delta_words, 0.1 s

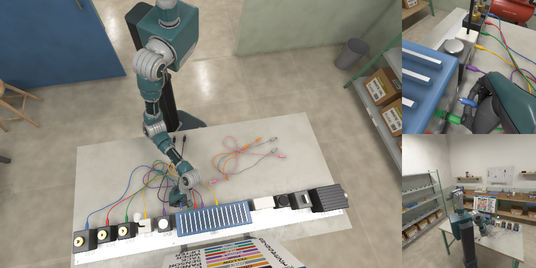R -88 1105 76, 23 90 -37, -97 19 -13, 2, tips 18 34 106, 18 57 108, 7 45 62, -10 43 56, -22 42 51. Base. Camera 1142, 1 92 39, 100 -1 0

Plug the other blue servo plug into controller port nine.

R right 1 near 7 tipaway 0 close 1t501505498i501495497m500500500r500500500l500500500 B500500500
